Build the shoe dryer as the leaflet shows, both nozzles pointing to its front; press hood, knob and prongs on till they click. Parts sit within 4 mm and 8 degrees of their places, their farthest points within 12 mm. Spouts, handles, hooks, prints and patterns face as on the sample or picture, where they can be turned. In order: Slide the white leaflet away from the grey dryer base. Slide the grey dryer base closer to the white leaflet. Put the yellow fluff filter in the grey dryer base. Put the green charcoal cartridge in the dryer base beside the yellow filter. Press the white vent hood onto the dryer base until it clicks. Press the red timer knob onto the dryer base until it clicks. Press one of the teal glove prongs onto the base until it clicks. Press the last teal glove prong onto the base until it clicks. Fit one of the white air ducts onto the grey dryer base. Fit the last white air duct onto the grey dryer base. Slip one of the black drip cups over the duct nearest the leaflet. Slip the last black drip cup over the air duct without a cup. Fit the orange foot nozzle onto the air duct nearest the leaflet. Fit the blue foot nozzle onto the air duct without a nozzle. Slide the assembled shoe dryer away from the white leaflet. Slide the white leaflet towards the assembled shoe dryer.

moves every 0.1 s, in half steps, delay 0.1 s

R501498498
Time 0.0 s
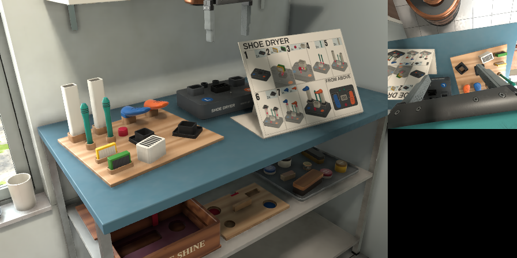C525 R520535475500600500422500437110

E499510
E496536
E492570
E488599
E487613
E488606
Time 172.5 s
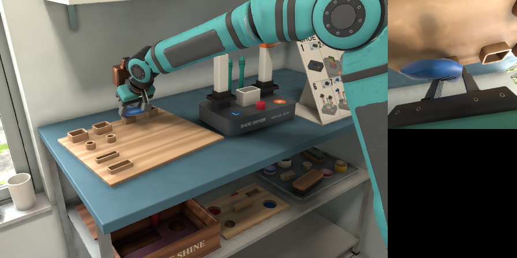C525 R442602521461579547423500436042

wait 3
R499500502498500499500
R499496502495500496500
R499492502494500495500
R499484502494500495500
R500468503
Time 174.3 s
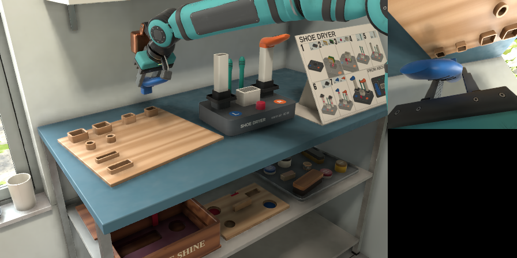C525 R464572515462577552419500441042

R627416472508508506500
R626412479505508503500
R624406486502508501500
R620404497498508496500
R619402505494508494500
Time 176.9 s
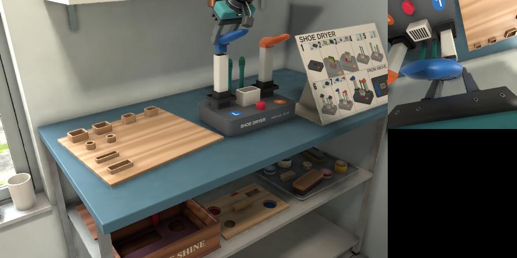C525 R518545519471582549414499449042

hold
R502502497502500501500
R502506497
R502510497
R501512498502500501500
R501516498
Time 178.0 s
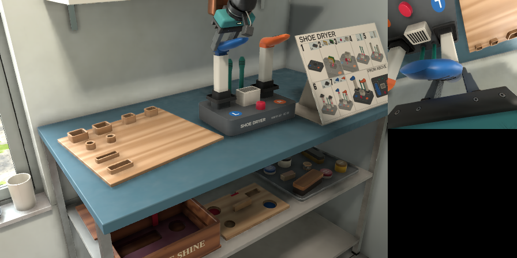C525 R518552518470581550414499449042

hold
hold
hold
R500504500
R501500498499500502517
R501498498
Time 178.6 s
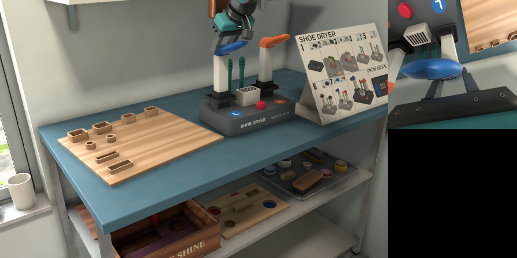C525 R518553518471582550414500449042

hold
hold
hold
hold
hold
R507480488
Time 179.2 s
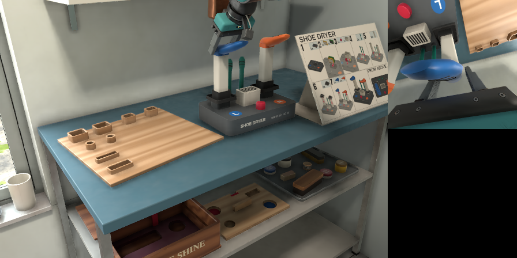C525 R518553518470582550414499449059

R514460476
R522436462
R529420450
R537410445502498501500
R548408438503496502500
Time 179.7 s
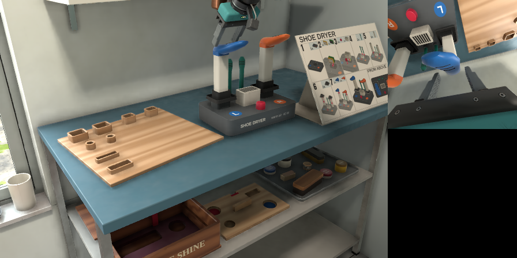C525 R521544513470582550414499449059

R568430424505492503500
R587460412505490503540
R599508410508488502540
R599552418508490503533
R588594438
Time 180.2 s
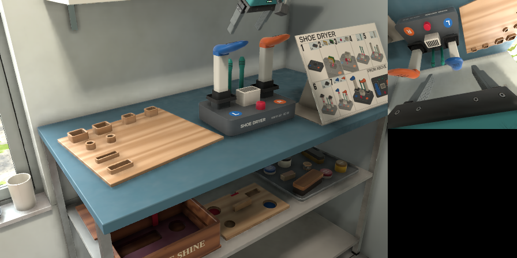C525 R537537497465579551417500444100

R576620459505498503500
R564638478503502502500
R556648490503504502500
R549652495503506502500
R544652499503508502500
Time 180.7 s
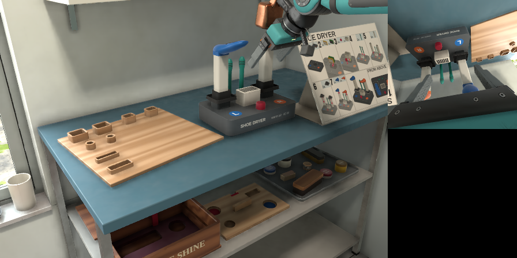C525 R549562493464577553417500444100

R542654502503508502500
R539654506503508502500
R532650513503508502500
R525642520504506500500
R514620527
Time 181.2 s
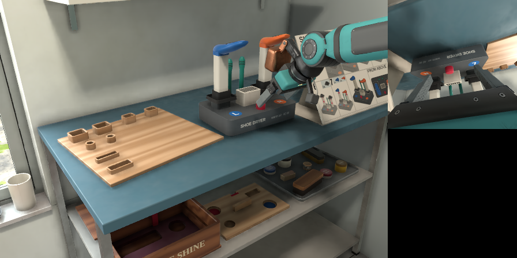C525 R555588494465575556414499448100

R502596532503504499500
R496564530
R493540524
R495520516
hold
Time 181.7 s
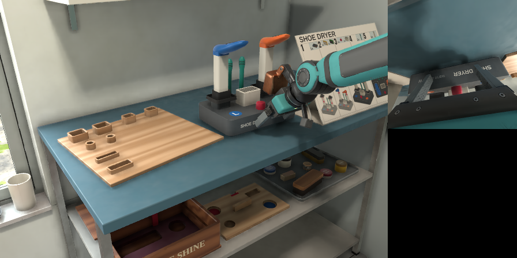C525 R555604500467574558413500450100

hold
R500498500
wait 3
R496502507
R492504514
R488504521
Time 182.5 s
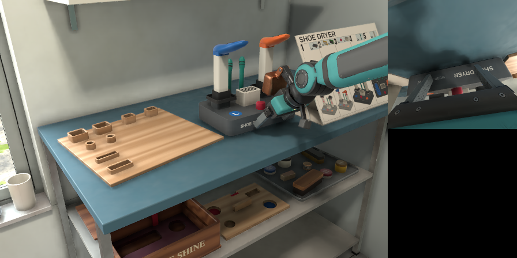C525 R555605501467574558413500450100

R487502523
R487500523
R488500521
R486500524
R486500524
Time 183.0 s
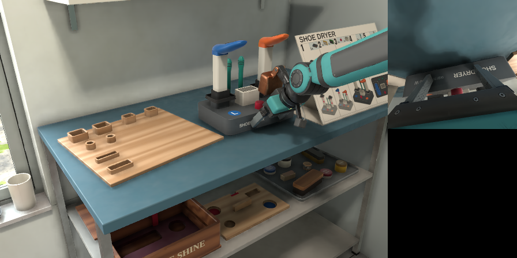C525 R553606505467574558413500450100

R486498524
R486498524
R486498524
R486498524
R486498524
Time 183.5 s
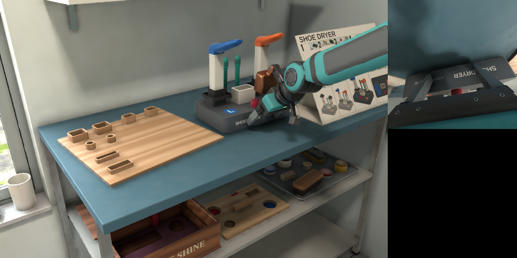C525 R550606509467574558413500450100

R486496524
R486498524
R486498524
R486498524
R486496524
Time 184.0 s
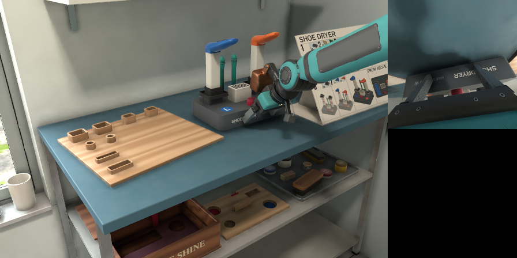C525 R548606513467575558413500450100

R484498523
R484498523
R484498523
R486496524
R486496524
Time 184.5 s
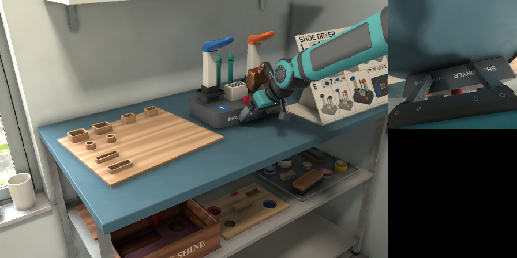C525 R545606518467575558413500450100

R486498524
R486498524
R486498524
R486496524
R484498523
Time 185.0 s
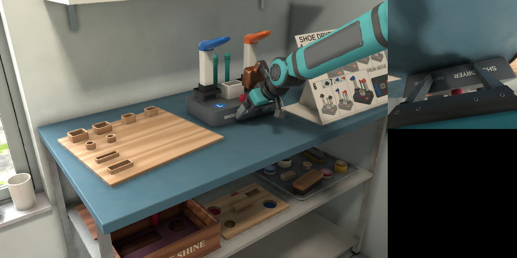C525 R543606522467575558413500450100

R484498523
R484498523
R486496524
R486496524
R486498524
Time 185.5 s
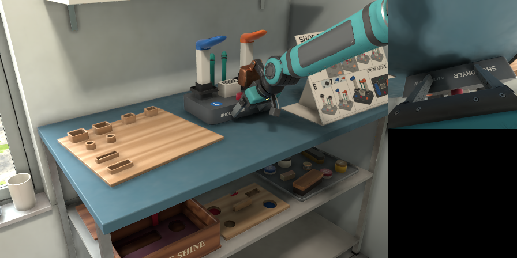C525 R540606526467575558413500450100

R484498523
R484498523
R484496523
R486496524
R486498524
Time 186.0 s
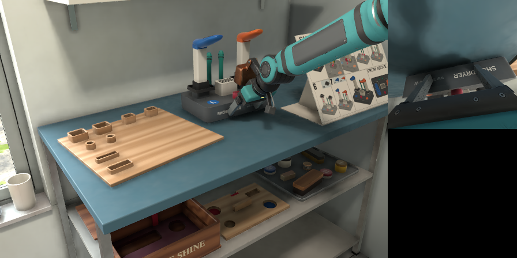C525 R538606531467575558413500450100

R486498524
R486498524
R487496523
R489496519
R492498514
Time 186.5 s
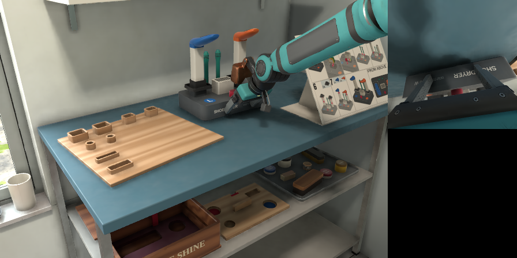C525 R536606535467575558413500450100

hold
hold
hold
R506488490503500499500
R516480477504502498500
R528472468510510494500
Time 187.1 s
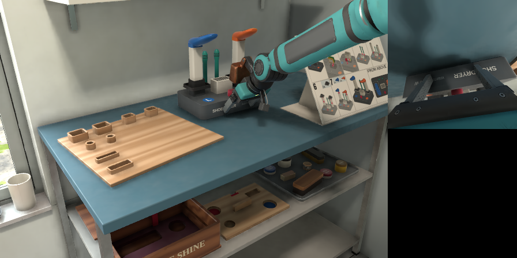C525 R535606536467575558413500450100

R538466466514520492500
R541466472518528492460
R540466480520532492460
R541466484521534492460
R543466486521538492467
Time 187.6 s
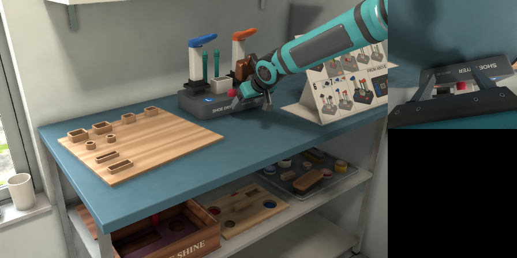C525 R542600531479570568408509463062

R545462487522542491500
R547460490524544491500
R550460490525546490500
R551462491525546488500
R550460490524546487500
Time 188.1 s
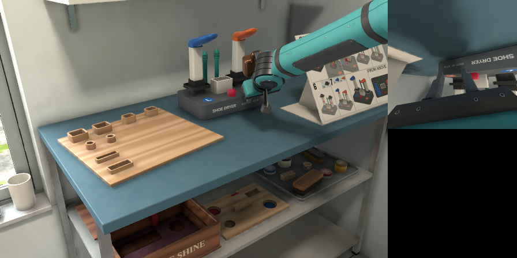C525 R549595529500561579402517487040

R549460489523546485500
R550460488522546484500
R551462487521546483500
R552464485520546481500
R552464485518546480500
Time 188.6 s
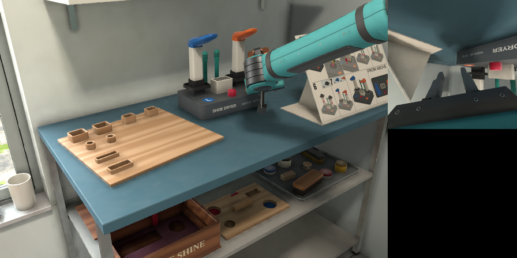C525 R560587527533546582406526522040

R553464483515546479500
R554462483514546478500
R554462484511546476500
R554464484510546475500
R555464483507546473500
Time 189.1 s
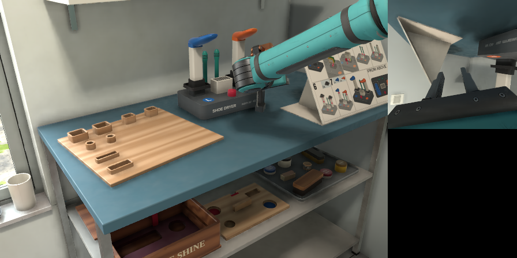C525 R568581524558534574419533548040

R557468484505544472500
R557468488502542473500
R556476492497534476500
R549482497495528479500
R543488499494518485500
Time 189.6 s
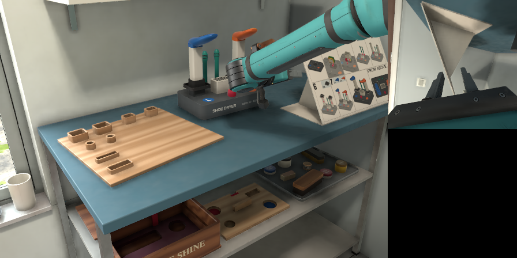C525 R580575522582519554444544570040

R532492502494512488500
hold
hold
hold
hold
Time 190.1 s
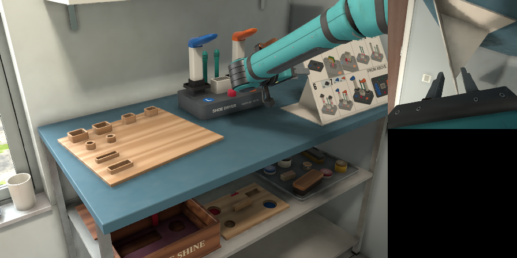C525 R584574522586515548451550572040

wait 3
R520502506500502500500
R537504513500506500500
R554506520500510500500
R559508523500510500500
R552506519500508500500
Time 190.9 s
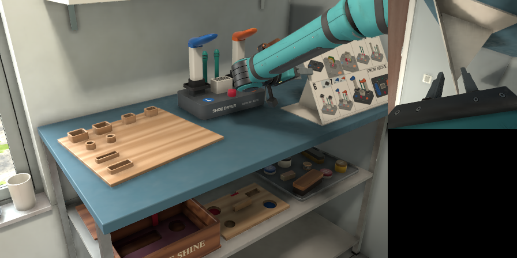C525 R589575524588515545454550573040

R538504514500506500500
hold
hold
hold
R503498499502500501460
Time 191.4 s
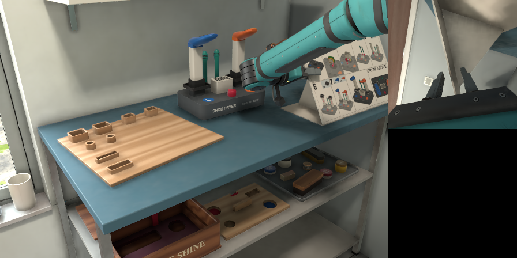C525 R595576527589515542456550575040

hold
R501498498
R501498498500500500500
hold
hold
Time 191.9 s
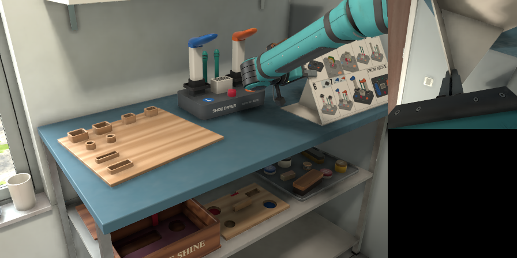C525 R595576527589515543456550574003

R483498490500502500500
R464498483
R441498474500504500500
R426498468500504500500
R416498465501504498500
R412498464501504498500
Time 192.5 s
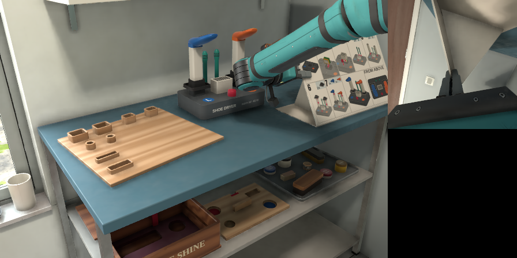C525 R589576524590516541457550575003

R412498464
R413498463501504498500
R413498464
R413498464501504498500
R413496463
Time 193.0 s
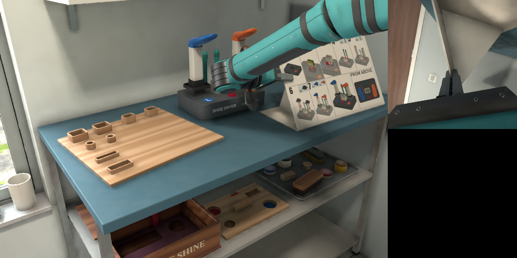C525 R572576518591516538459550576003

R413498463501504498500
R414498462
R415496463501504498500
R420498467
R430498470501502498500
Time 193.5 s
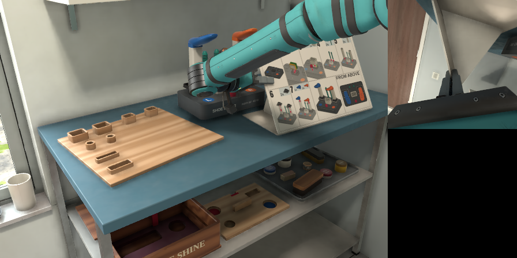C525 R554576510592516535462550578003

R448496479
R463498484
hold
hold
hold
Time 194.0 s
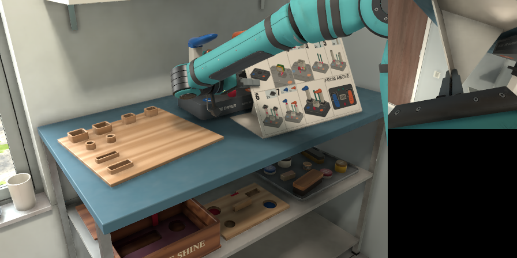C525 R546576507592516535462550578003

hold
R499498497501502498537
hold
hold
hold
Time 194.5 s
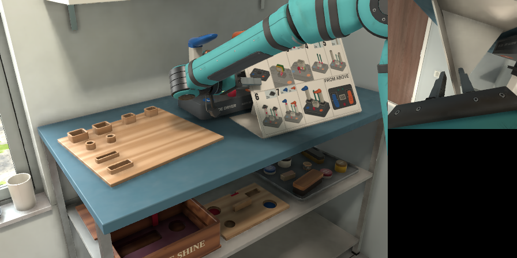C525 R545576507593515534463550578040

R503496499
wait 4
R502498501
hold
hold
R486494493500496500500
R467492487502492501500
R438486477503488504500
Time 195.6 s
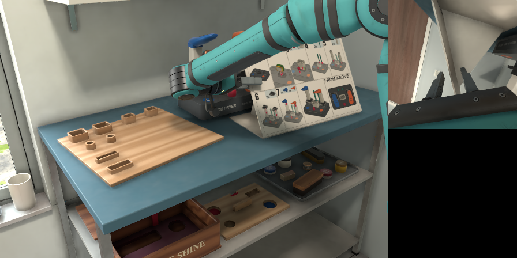C525 R545576507593515535463550578040

R419484470505484507540
R416482467507482517540
R424482464510478528540
R437482466510476535540
R446482469508474540529
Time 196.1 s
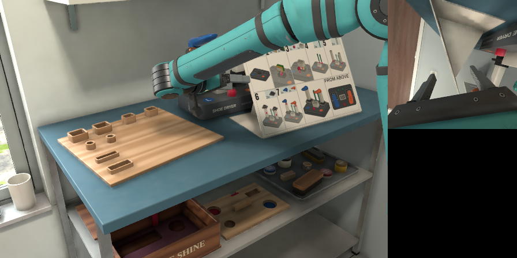C525 R529573501585523547448541575101

R455484471503472541500
R458486473499470540500
R462486473496470539500
R465488475494472536500
R469488479494476531500
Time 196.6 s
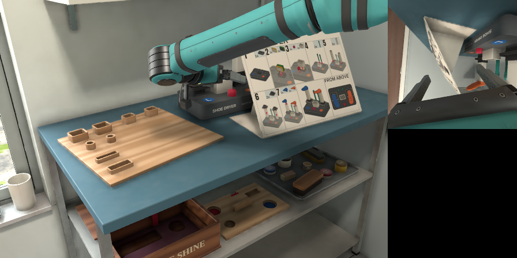C525 R521571496569540560428527565110

R476490484494480524500
R482492486495484517500
R488494491497488512500
R494496495
hold
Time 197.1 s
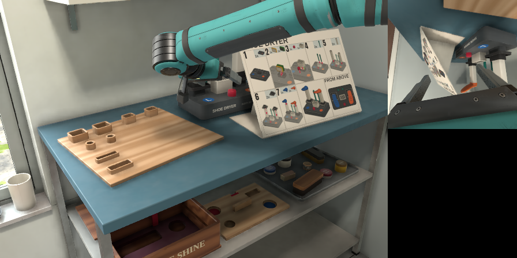C525 R517569493555551566418518554110

hold
hold
hold
hold
hold
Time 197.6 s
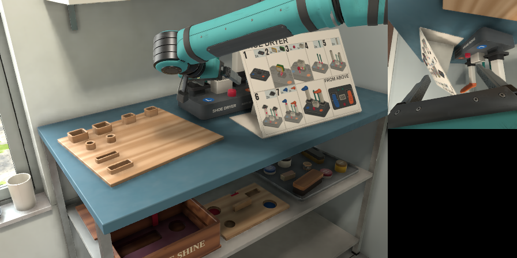C525 R516569493554552566418517554110

hold
hold
hold
hold
hold
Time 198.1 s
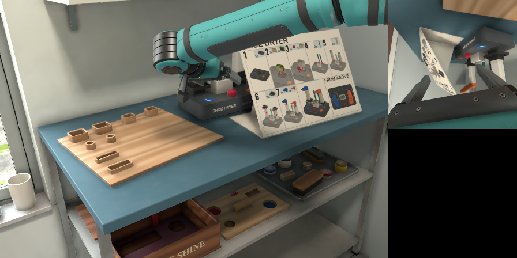C525 R516569493554552566418517554110

done
